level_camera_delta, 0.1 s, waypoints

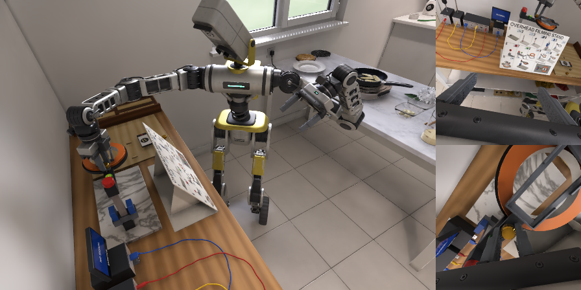R -446 586 624, 0 100 -1, 14 1 99, 24. L 236 469 698, -77 59 -23, -34 -8 94, 110. Base. Camera 849, -3 64 77, 100 5 0

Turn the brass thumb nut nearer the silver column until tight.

R500501501501557500476 L500500500 B500500500
